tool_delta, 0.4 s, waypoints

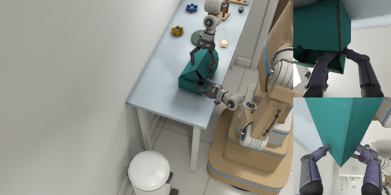R 170 1242 1039, -22 90 -37, 88 2 -47, 68, tips 0 -41 146, 0 43 147. L 150 1297 975, -67 21 71, -73 0 -69, 0, tips 0 6 145, 0 -7 146. Base. Camera 1394, -7 82 57, 100 8 0

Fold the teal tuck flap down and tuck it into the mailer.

R504489509499500503482t500503500i500494500 L500500499500500500501t500481490i500534477 B500500500
